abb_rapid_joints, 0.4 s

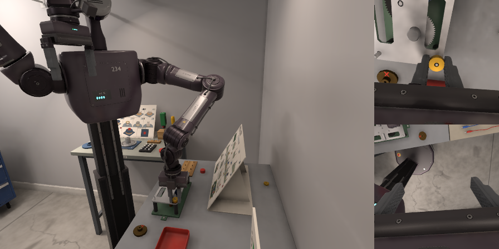R joints 170 31 -121 117 -81 65 125, 334 -137 605, 0 0 -100, 59 -81 0, 110. L joints 74 33 -117 105 -58 -22 -68, 351 127 81, 0 0 -100, 72 69 0, 23. Torso joints 937. Base. Camera 962 -231 622, -78 56 -30, 60 80 -5
T_ROB_R: MoveAbsJ [169.9,31.2,-120.7,116.6,-80.9,65.1,125.0], vmax, fine, tool0;
T_ROB_R: g_MoveTo 110.0;
T_ROB_L: MoveAbsJ [74.2,33.4,-116.9,104.9,-58.1,-21.6,-67.6], vmax, fine, tool0;
T_ROB_L: g_MoveTo 23.1;
Set_torso [937.1];
Set_base [0.0,0.0,0.0];

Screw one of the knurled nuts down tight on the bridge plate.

T_ROB_L: MoveAbsJ [74.3,33.4,-116.9,105.0,-58.1,-21.5,-68.0], vmax, fine, tool0;
T_ROB_L: g_MoveTo 34.1;
Set_base [0.0,0.1,0.0];
